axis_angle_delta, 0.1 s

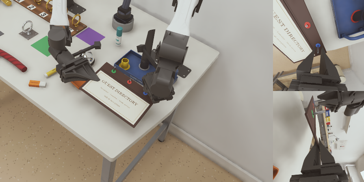R 418 193 106, 21 97 -14, 3 14 99, 4. L 340 355 117, -3 -12 -99, -85 53 -4, 20. Camera 974 633 884, -59 -29 -75, -58 81 13

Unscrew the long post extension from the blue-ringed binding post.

right rotation: 0.96 0.22 -0.16 0.1; gripper: 0.0
left position: -0.1 -0.1 -0.1; rotation: -0.03 -0.12 -0.99 25.8
